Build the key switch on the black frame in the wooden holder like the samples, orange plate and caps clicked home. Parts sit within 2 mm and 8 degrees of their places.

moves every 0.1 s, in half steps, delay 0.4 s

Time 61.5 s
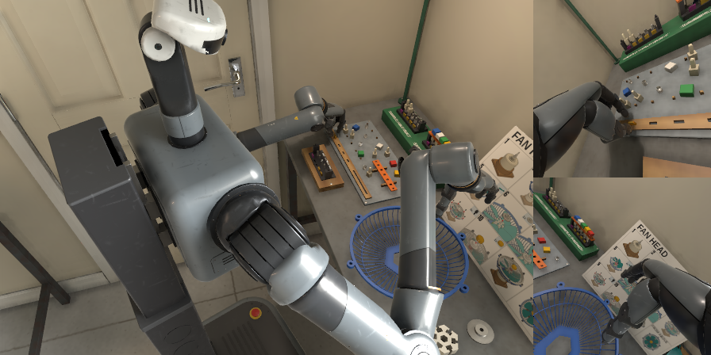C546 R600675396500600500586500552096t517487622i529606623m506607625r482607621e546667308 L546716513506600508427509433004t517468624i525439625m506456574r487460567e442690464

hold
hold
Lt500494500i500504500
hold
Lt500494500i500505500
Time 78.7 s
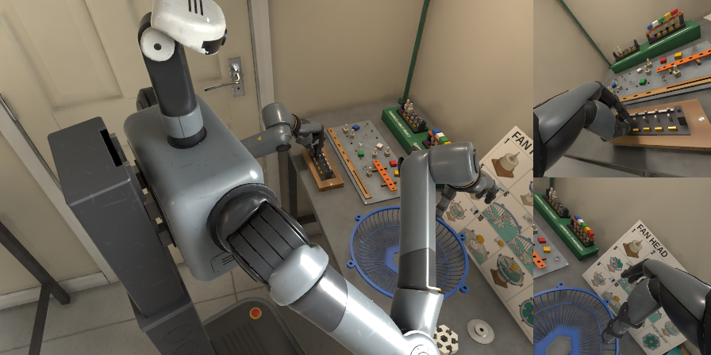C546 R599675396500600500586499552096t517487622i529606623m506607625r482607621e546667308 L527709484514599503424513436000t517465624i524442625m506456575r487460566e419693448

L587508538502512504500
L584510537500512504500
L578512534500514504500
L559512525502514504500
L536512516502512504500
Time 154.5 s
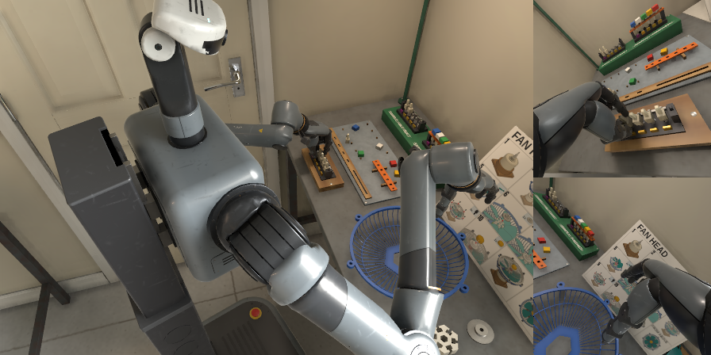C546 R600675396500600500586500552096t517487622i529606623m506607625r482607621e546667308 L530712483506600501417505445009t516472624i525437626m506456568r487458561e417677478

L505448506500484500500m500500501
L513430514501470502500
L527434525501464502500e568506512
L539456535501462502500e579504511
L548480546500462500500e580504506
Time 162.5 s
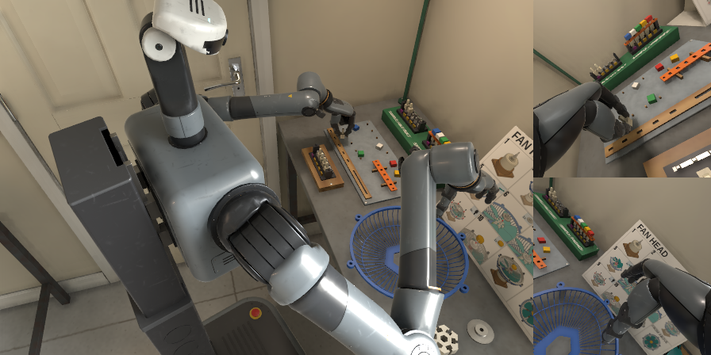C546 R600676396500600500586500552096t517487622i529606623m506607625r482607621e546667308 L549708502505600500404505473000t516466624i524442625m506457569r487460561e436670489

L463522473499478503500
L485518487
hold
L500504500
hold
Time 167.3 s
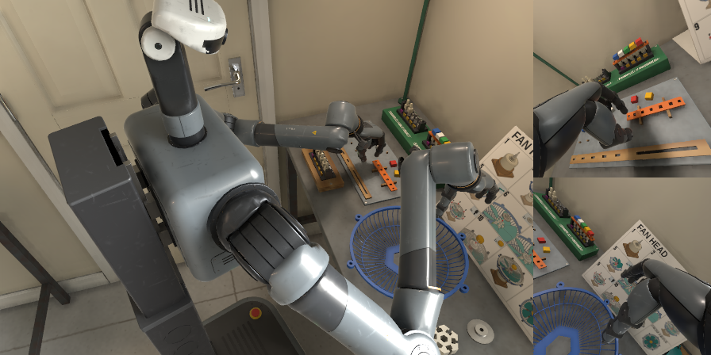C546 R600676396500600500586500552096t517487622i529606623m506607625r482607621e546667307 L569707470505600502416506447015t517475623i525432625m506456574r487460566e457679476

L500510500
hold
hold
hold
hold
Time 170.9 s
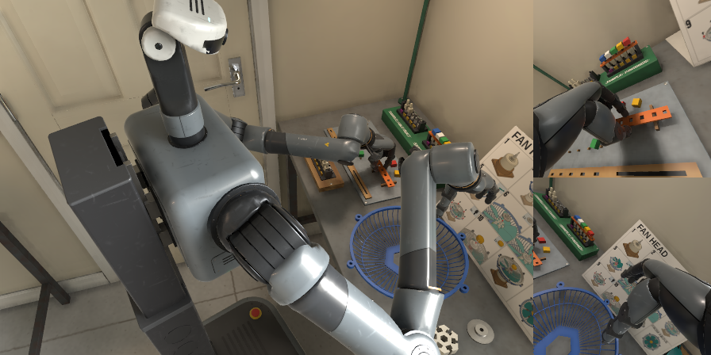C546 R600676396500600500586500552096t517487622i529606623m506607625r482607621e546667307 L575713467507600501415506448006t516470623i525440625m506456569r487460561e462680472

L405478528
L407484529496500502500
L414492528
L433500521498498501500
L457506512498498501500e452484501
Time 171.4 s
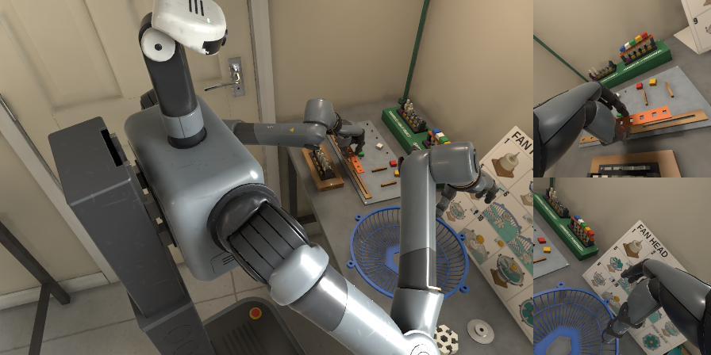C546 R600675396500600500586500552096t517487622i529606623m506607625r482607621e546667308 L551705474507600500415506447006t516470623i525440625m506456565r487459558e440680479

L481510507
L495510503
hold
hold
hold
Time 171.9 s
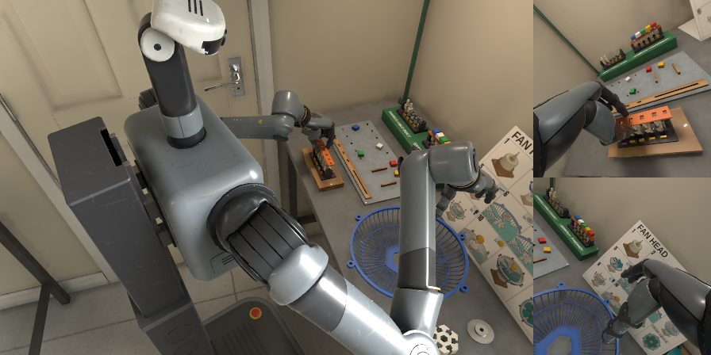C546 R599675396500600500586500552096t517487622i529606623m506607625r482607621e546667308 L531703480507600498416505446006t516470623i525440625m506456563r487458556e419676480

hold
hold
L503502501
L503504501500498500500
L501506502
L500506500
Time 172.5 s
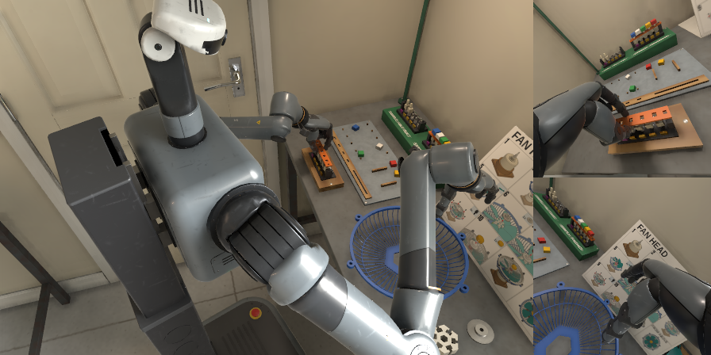C546 R600675396500600500586500552096t517487622i529606623m506607625r482607621e546667308 L530704480507600498416504446006t516470623i525440625m506456563r487458556e418676480

hold
L500504500t503492498m500499500r500499500
hold
hold
hold
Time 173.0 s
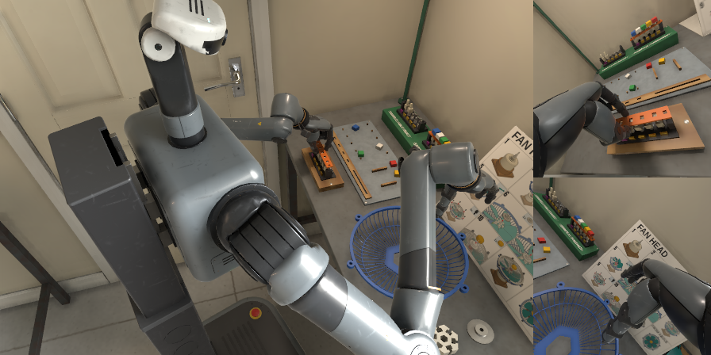C546 R600675396500600500586500552096t517487622i529606623m506607625r482607621e546667308 L531706480507600498416504446006t516470623i525440625m506456563r487458556e418676479

hold
hold
L500502500500504500500
L500506500500508500500
L500510500
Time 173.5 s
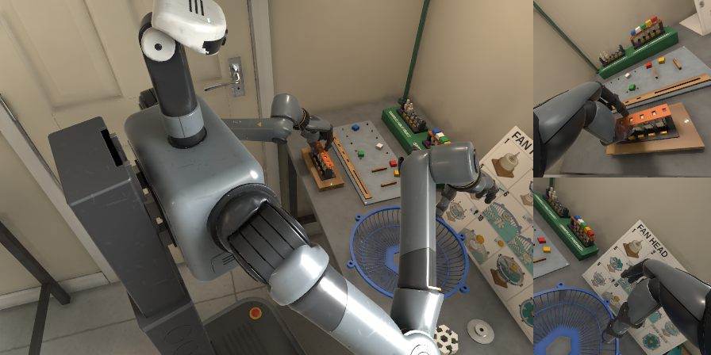C546 R600675396500600500586500552096t517487622i529606623m506607625r482607621e546667308 L531706481507600498416504446007t517470623i525439625m506455563r486457556e418676479

L498512501
L500510500
L500506500
L500504500
hold
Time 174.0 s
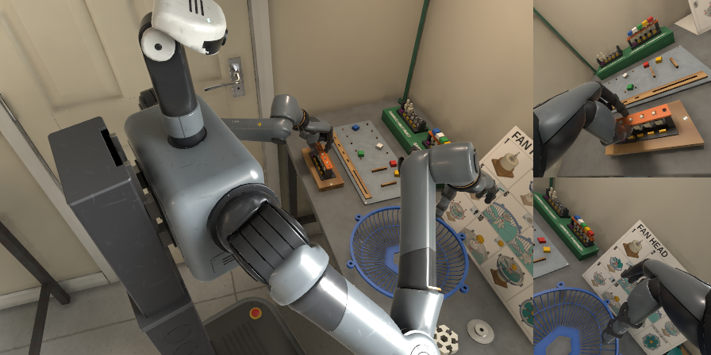C546 R600675396500600500586500552096t517487622i529606623m506607625r482607621e546667308 L531708481507600497414504449007t517470623i525439625m506455563r486457556e417676479

hold
hold
L499502498t502482495i498518493m500500502r500501501
L499504498t504470488i498529485r500501502
L500504500t506462482i497536478r500500501
Lt505471488i498528485m500500499
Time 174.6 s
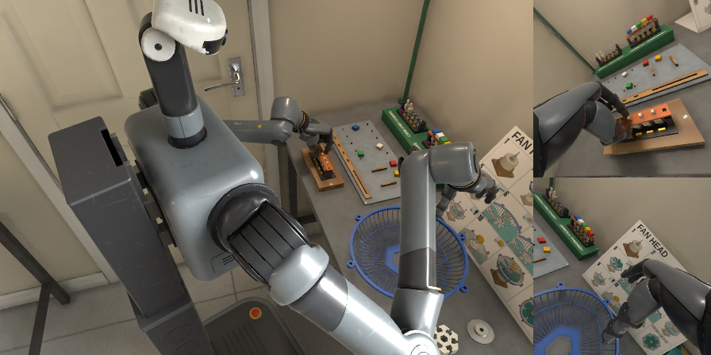C546 R600675396500600500586500552096t517487622i529606623m506607625r482607621e546667308 L531709481507600497414504449007t517470623i525439625m506455563r486457556e417676479

Lt502490498i499510497m500500499r500500499
Lt501501500i500499500
Lt501502500i500498500
Lt501502500i500498500
Lt501502500i500498500
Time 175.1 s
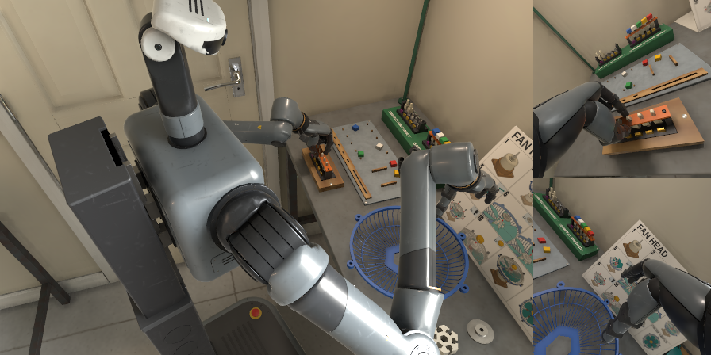C546 R600675396500600500586500552096t517487622i529606623m506607625r482607621e546667308 L531710480507600497414504448005t515469623i525441624m506455564r486457557e417676479

Lt501505500i501494500m500500502r500500502
Lt501505500m500501505r500501505
Lt501503500m500502507r500501505
Lt501500500m500501507r500501506
L500498500m500500505r500501505
L500484500m500499504r500501504
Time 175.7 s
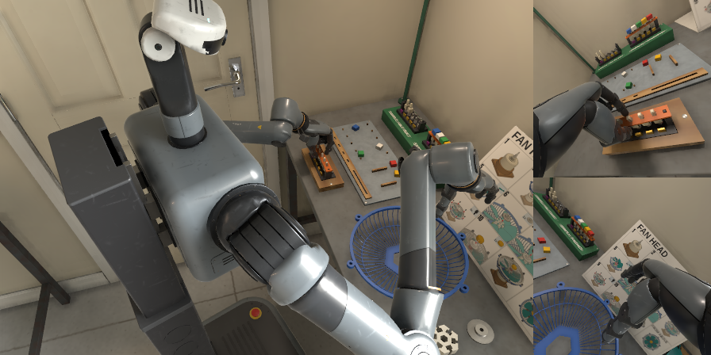C546 R600675396500600500586500552096t517487622i529606623m506607625r482607621e546667308 L531710480507600497414504449011t516473623i525436625m506455564r487458557e417676479

L500470500
L500464500m500500501r500500501
L500466500
L500478500
hold
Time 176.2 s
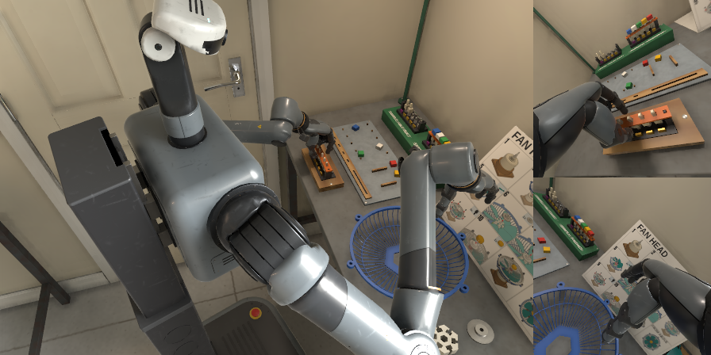C546 R600675396500600500586500552096t517487622i529606623m506607625r482607621e546667308 L531709480507600497414504449015t517476623i525432625m506456574r487460565e417676479

hold
hold
Lt504498501i500496501m500500501
Lt528485498i502478500m500501515r500501507
Lt547466486i505449490m500471545r500491533
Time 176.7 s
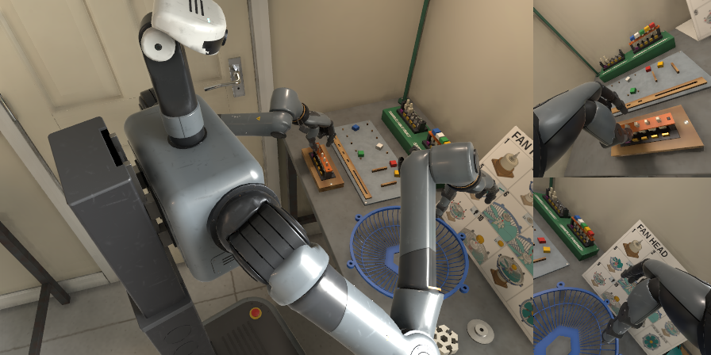C546 R600675396500600500586500552096t517487622i529606623m506607625r482607621e546667308 L531702481507600498414504449015t517475623i525432625m506456575r487460566e418675481

Lt547449469i506442480m500419543r497450552
Lt521441457i505453477m500399513r492407531
Lt496452463i503473480m500423486r492409500
Lt487472480r495446481
Lt494493496i500499499m500493494
Lt497506506i497522518m500521513r501505503
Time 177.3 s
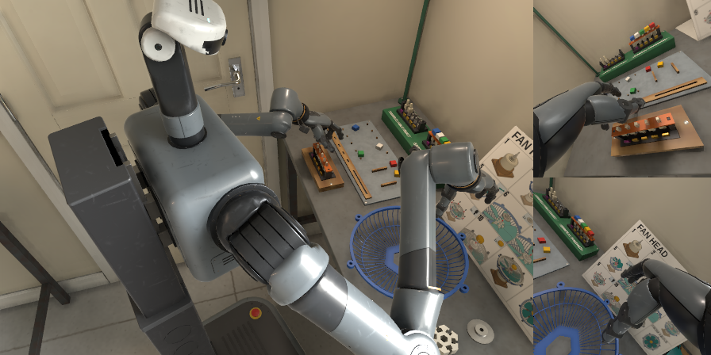C546 R600675396500600500586500552096t517487622i529606623m506607625r482607621e546667308 L531702481507600497414504449028t571436604i531377613m506406627r486435614e418675481

Lt492520512i494555529m500568515r504543517
Lt481533511i492576523m500595482r508586499
Lt469543502i493571506m500576456r507586463
Lt469538494i496543497m500536455r504553452
Lt481523494
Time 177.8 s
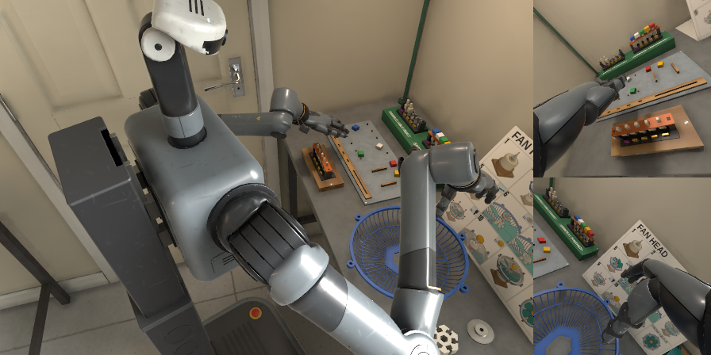C546 R600675396500600500586500552096t517487622i529606623m506607625r482607621e546667308 L531702481507600497414504449019t562404580i532372611m506366616r479366606e418675481

Li500503499m500501493
Lt491505496r500501494
L497500499503506496500t490505497i500495502m500500499r500500495
L496500500506512488500t491503494i500495502
L493502499506516484500t491504496
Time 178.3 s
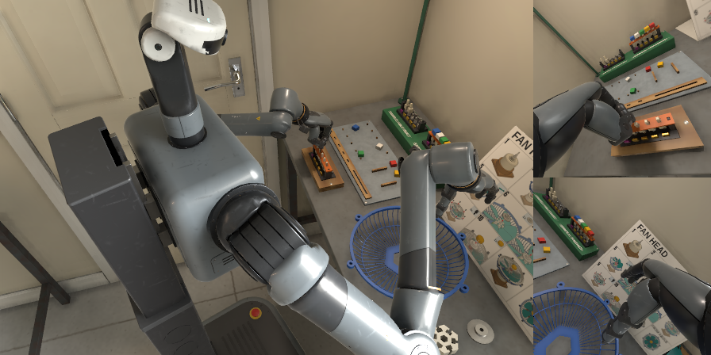C546 R600675396500600500586500552096t517487622i529606623m506607625r482607621e546667308 L531702481507600497414504449000t535452586i523459621m506456577r487460572e418675481

L491502500507518483500t491504495
L492504502507520481500t491504496i501491504
L494502501507520481500t491504495
L494502501507518481500t491505496i501489505
L492502502507518481500t492505495i501487506
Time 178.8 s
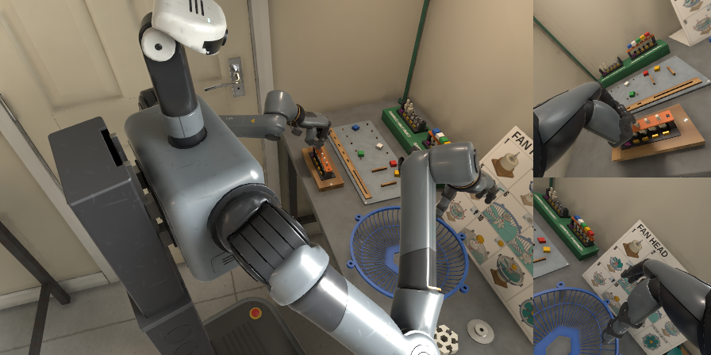C546 R599675396500600500586500552096t517487622i529606623m506607625r482607621e546667308 L530702480516599501410515459000t535454586i522466618m506456575r487460567e411673479

L492504502505514487500t492505496i501487506
Lt492505495i501485507
L500500500501502497500t493503497i501488506
L502500499t498500498
Lt498499498i500499501
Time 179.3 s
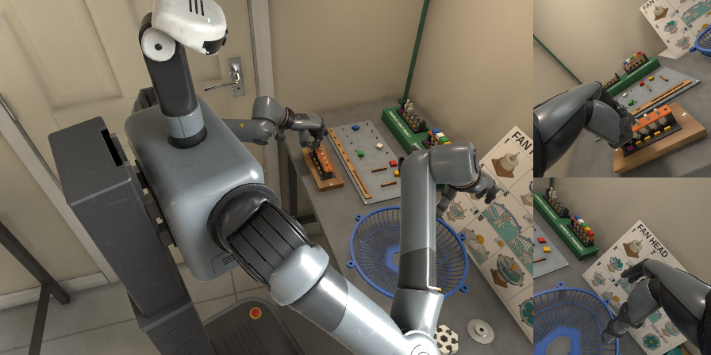C546 R600675396500600500586500552096t517487622i529606623m506607625r482607621e546667308 L529703481531595502408530475000t535455586i522468616m506456575r487460567e402670477

hold
Lt498499499
Lt499499499i500499500
Lt499499499i500499500
L500502500499500503500t500499499i500501500
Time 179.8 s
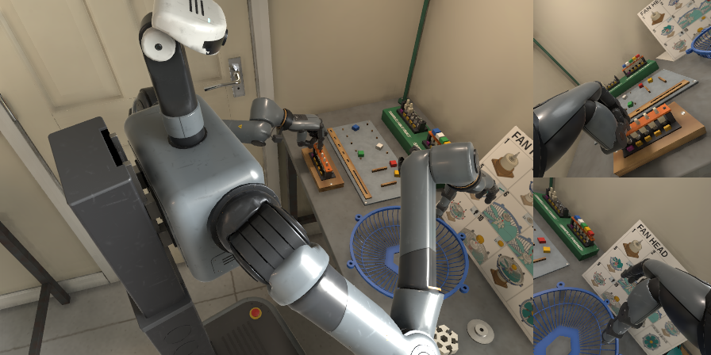C546 R600676396500600500586500552096t517487622i529606623m506607625r482607621e546667308 L529703481533594502408533477000t526459581i524452624m506456575r487460567e401669476

L500508500498500505500t500499499i500502499
L500516500498500505500i500502499
L500522500t499499499i500499500
L500522500i500501500
L499520498
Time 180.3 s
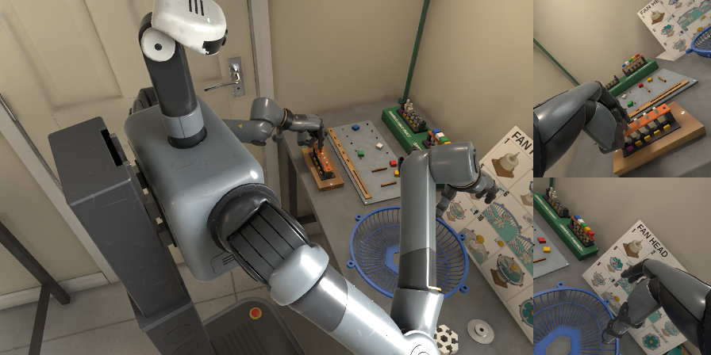C546 R600675396500600500586500552096t517487622i529606623m506607625r482607621e546667308 L529703481532595502408531477000t524457581i524452624m506456575r487460567e401669477

L500516500
L498510501i500501500
L498512501i500499500
Li500498501
hold
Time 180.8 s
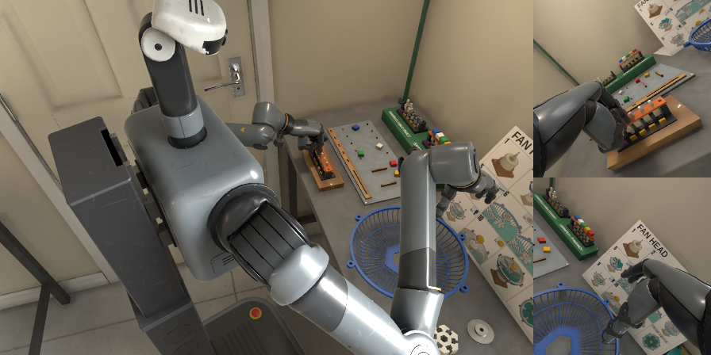C546 R599675396500600500586500552096t517487622i529606623m506607625r482607621e546667308 L529708481530595501407530477000t523456581i523455623m506456575r487460567e402671476

Li500497501
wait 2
L499516503i500497501
L499520503i500496501
L499524503
L499528503i500496502
L499528503i500495502
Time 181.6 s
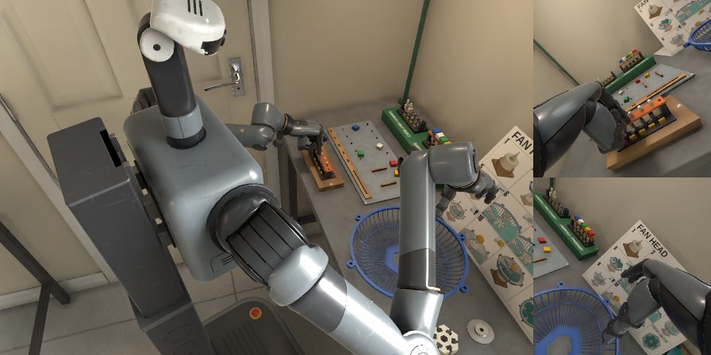C546 R599675396500600500586499552096t517487622i529606623m506607625r482607621e546667308 L529708480531595501408530477000t523457581i523454623m506456575r487460567e402671476

hold
Li500496501
Lt500499500
Li500497501
Li501493502
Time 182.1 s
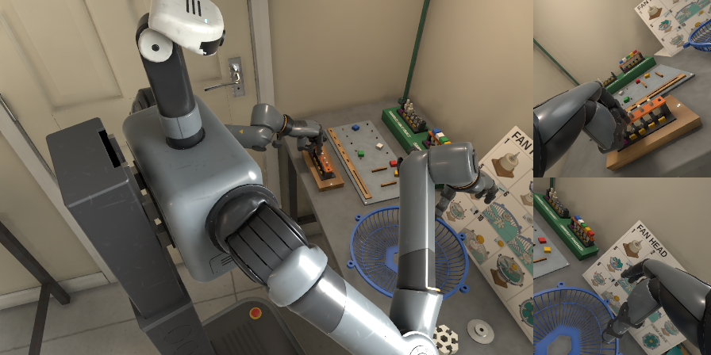C546 R599675396501600500586499552096t517487622i529606623m506607625r482607621e546667308 L528709480532595502408532477000t523457581i523454624m506456575r487460567e401671475

L499526503
L501510502i501494502
L503492501i501492503
L505476502i500498501
L504462500501500502500i500501500
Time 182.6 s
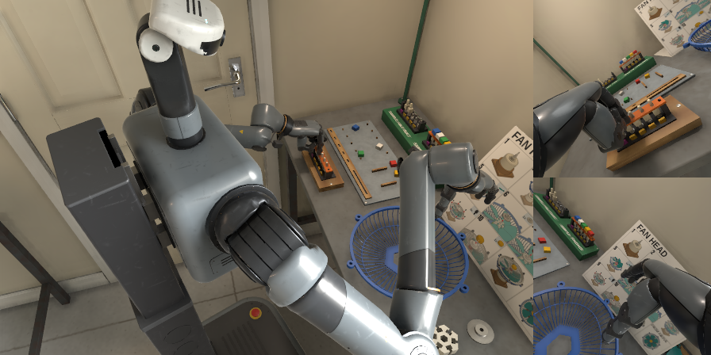C546 R599675396500600500586499552096t517487622i529606623m506607625r482607621e546667308 L529708480532595502408532477000t523456581i523453623m506456575r487460567e401671475

L506468499499494512500i500504499e524484531
L511476499497488521500i500504499
L514482502498486528500i500504499
L515482504498486528500
L514482502498486528500
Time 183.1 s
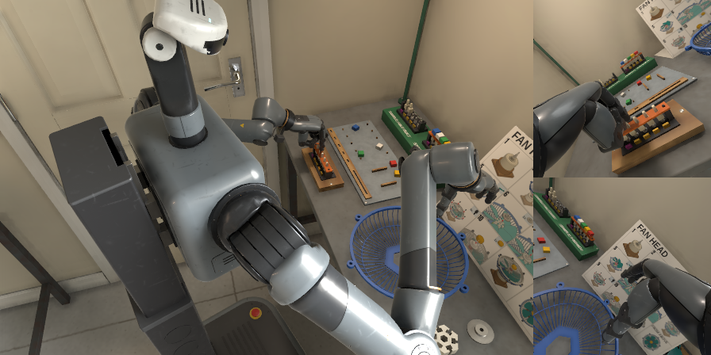C546 R599675396500600500586500552096t517487622i529606623m506607625r482607621e546667308 L529703481527596501407526475000t523456581i524449625m506456575r487460567e404668479

L512482501497486526500
L506488499499492516500
hold
hold
hold
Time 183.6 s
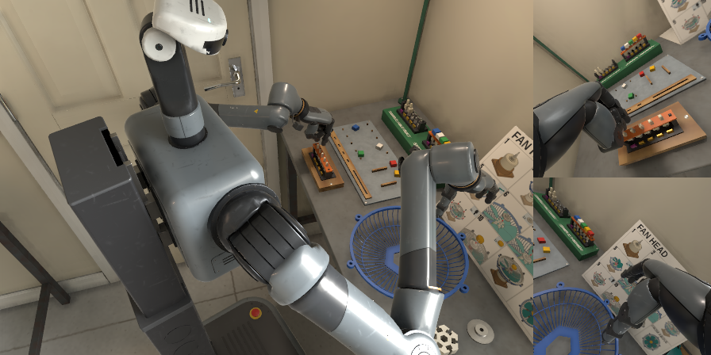C546 R600675396500600500586500552096t517487622i529606623m506607625r482607621e546667308 L532698481502600501408503462000t523456581i524452624m506456575r487460567e420668488

Lt500500502i500498501
L501500502t499501514i501484504
Lt497517536i504463504
Lt494545540i504456501
Lt495555526i504459496
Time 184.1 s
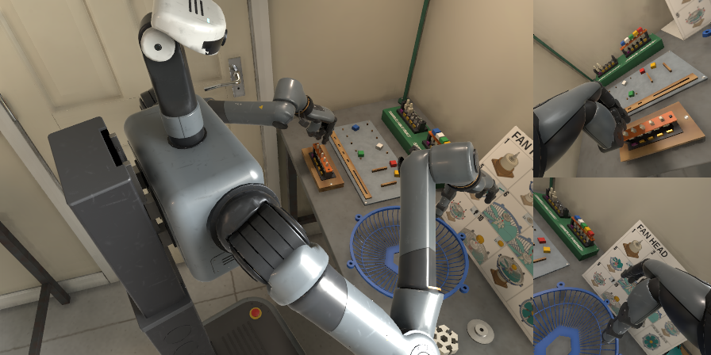C546 R599675396500600500586500552096t517487622i529606623m506607625r482607621e546667308 L532698481500600501408501461000t523456581i524451624m506456575r487460567e422668488

Lt497540508
Lt499520498
hold
hold
hold
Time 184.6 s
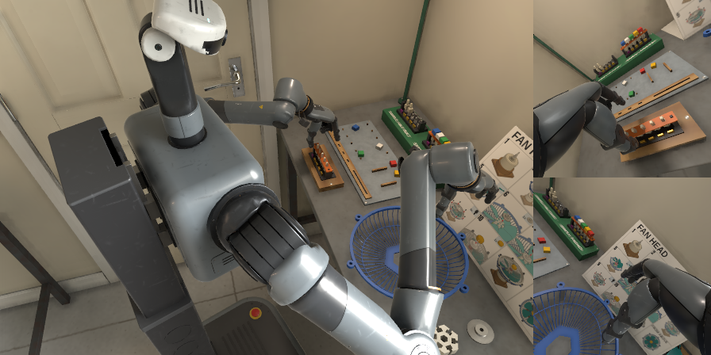C546 R600675396500600500586500552096t517487622i529606623m506607625r482607621e546667308 L532698482500600501408501461063t517507624i529399625m506456575r487460567e422668488

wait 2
L506500499t500491502i500503501
L513500498t500485502i499509501
L525502497499498498500t500484501i499511501
L539506497t500488500i499512500
L551508496t500490500i499511500
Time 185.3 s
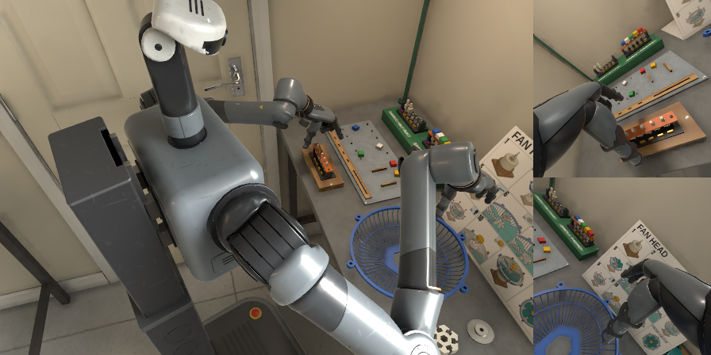C546 R599675396500600500586500552096t517487622i529606623m506607625r482607621e546667308 L532698481500600501408501461069t517511622i529396624m506456575r487460567e422668488

L561508498t500488500i499511500
L566510495t500485500i499511500
L568512494501500497500i499511500
L569512496t500492500i499511500
L569514496t500498500i499508500
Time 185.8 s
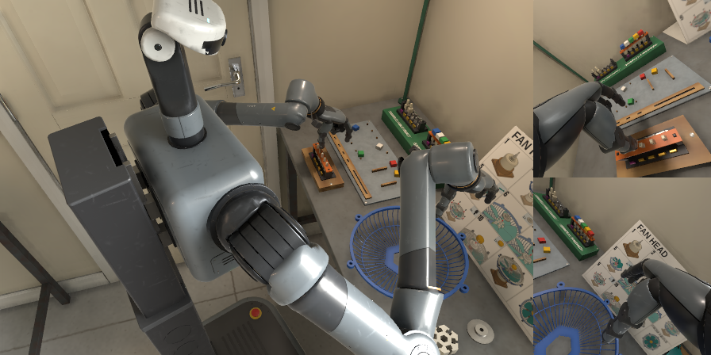C546 R600675396500600500586500552096t517487622i529606623m506607625r482607621e546667308 L544699481501600501408501460038t517490624i527414625m506456575r487460567e434671488

L568516494t500499499i500505499m500500499r500500499
L569516496501498497500t500501500i500503500r500499500
L569516496t500501500
L568518494t500497499i500504499r500500499
L566518495500500496500t500498500i500502500m500500501r500501500
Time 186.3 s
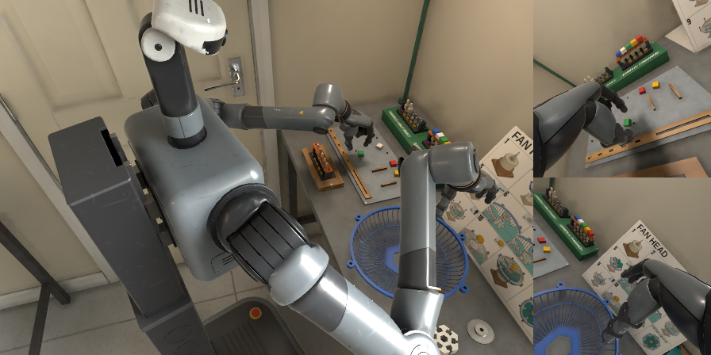C546 R600675396500600500586500552096t517487622i529606623m506607625r482607621e546667308 L561702480501600501408501460020t517478624i526428625m506456575r487460567e448673486

L564518496i500502500
L554518497t500496499i500505499m500500499r500500499
L543518497t499500500i500501500m500499500r500499500
L530520499t500496499i500503499m500500499r500499500
L517518499t500501501i500497501m500500501r500500501
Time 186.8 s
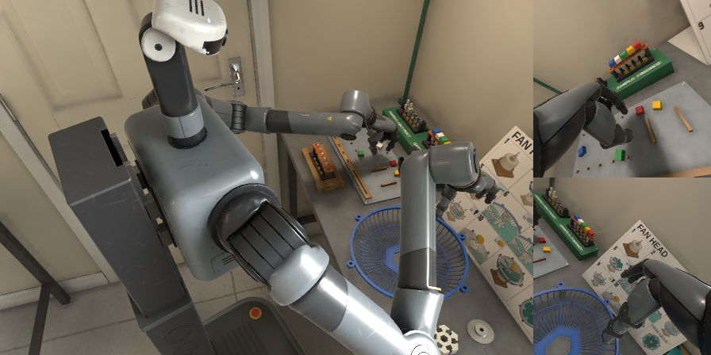C546 R600675396500600500586500552096t517487622i529606623m506607625r482607621e546667308 L581708478503600501409503459016t517477623i525432625m506456575r487460566e468672479

L507516501t500500501
L502516499
L500514500
L498510501
hold
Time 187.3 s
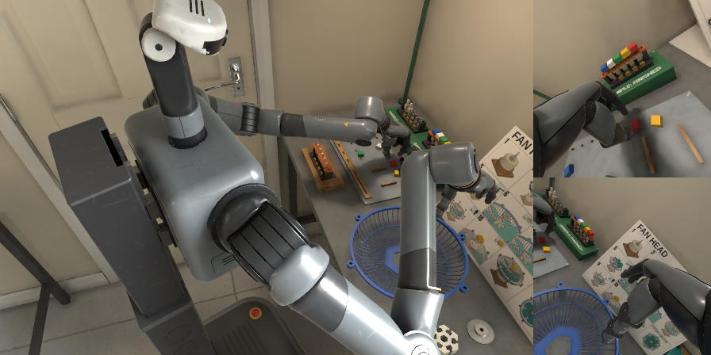C546 R600675396500600500586500552096t517487622i529606623m506607625r482607621e546667308 L588712478503600501409504459014t517475623i525433625m506456575r487460567e474671476

hold
hold
hold
hold
L500508500499500498500
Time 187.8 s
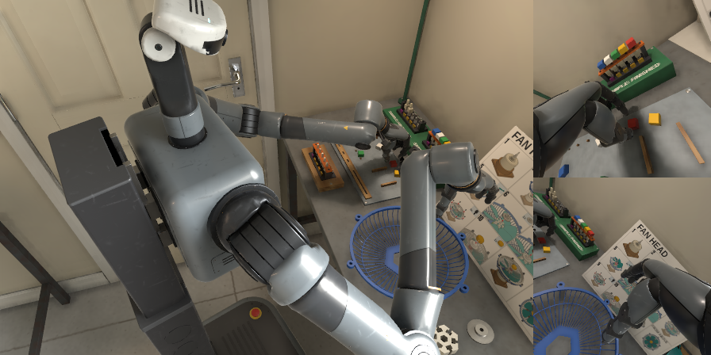C546 R600675396500600500586500552096t517487622i529606623m506607625r482607621e546667308 L588715478504600501409504459015t517475624i525432625m506456575r487460567e474672475

L500516500
L499518498e498500501
L500514500
L501510502
L500508500
L499506498
hold
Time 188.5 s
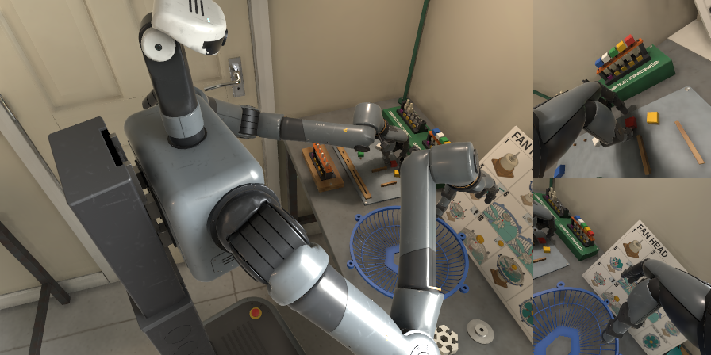C546 R600675396500600500586500552096t517487622i529606623m506607625r482607621e546667308 L588718478504600501409504459015t517475624i525432625m506456575r487460567e473672475

hold
hold
Lt501498500i500502500
hold
L500500500t500494500i499506500
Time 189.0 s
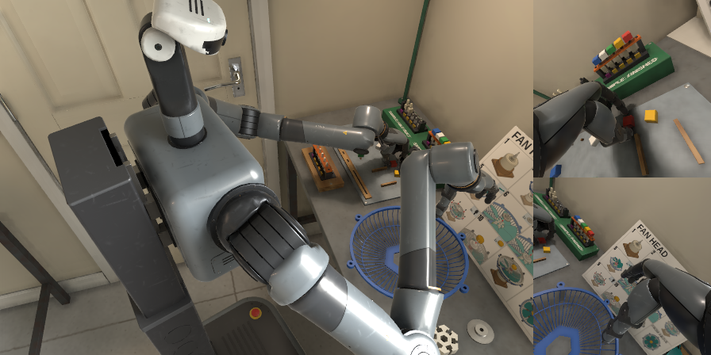C546 R600675396500600500586500552096t517487622i529606623m506607625r482607621e546667308 L588719478504600501409504459014t516475624i525432625m506456575r487460567e474672475

Lt500494500i499506500
Lt500494500i500506500
Lt500497500
Lt501495498i500505498m500500499
Lt501492497i499508497m500500497r500500497
L498496501t501491497i499508497
L500488500m500500497r500500497
L493480499i499508497m500500497r500500497
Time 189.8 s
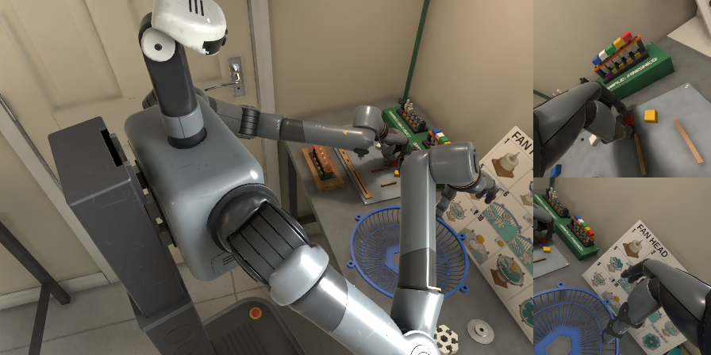C546 R600675396500600500586500552096t517487622i529606623m506607625r482607621e546667308 L588719478504600501409504459006t517470624i525438626m506456575r487460567e474672475

L483474497500498500500m500500497r500500497
L462470494500496500500m500500497r500500497
L439468489500496500500
L420470485501496502500t502492498m500500497r500500497
L408470484501496502500
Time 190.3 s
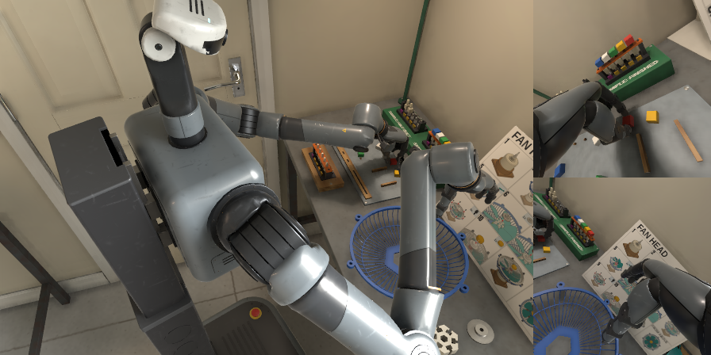C546 R600676396500600500586500552096t517487622i529606623m506607625r482607621e546667308 L587716478505600501409504459005t516469623i525439625m506456571r487460562e473672475

L404470484501496502500e421508520
L405472481498496501500m500500497r500499499e422504517
L403474482499496503500e420502514
L403478482499496503500e420502509
L407480482499496503500m500499499r500499499e422498504
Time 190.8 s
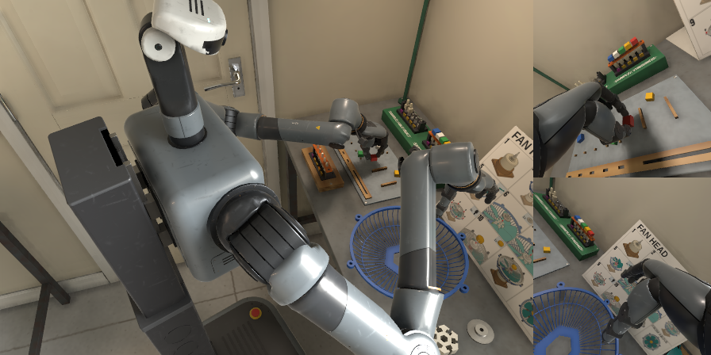C546 R600675396500600500586500552096t517487622i529606623m506607625r482607621e546667308 L568708474505600502411505455005t516469623i525439625m506456567r487460558e458676480

L413484484499496503500e427496500
L430490487501496502500e440494500
L452494492501496502500
L473500495
L490506498498498501500
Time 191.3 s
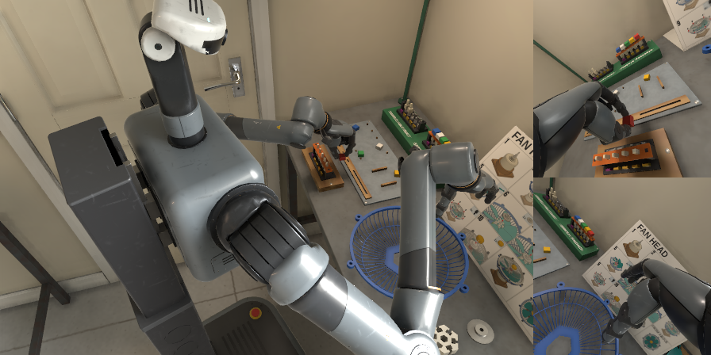C546 R600675396500600500586500552096t517487622i529606623m506607625r482607621e546667308 L540701469504600501413504452005t516469623i525439625m506455564r487458557e432676483

L499506498
hold
hold
hold
hold
